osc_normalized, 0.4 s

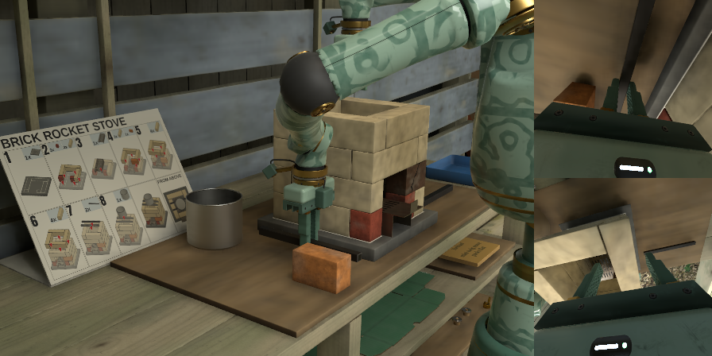R 497 -94 316, 0 0 -100, 0 -100 0, 76. L 396 225 56, 0 -1 -100, 0 -100 1, 16. Base. Camera -296 1232 528, 60 -75 -27, -78 -62 0

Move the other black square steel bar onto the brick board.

[-0.196, -0.004, -0.271, 0.000, 0.000, 0.000, -0.37, 0.000, -0.004, -0.128, 0.000, 0.000, 0.000, 1.00, 0.000, 0.000, 0.000]
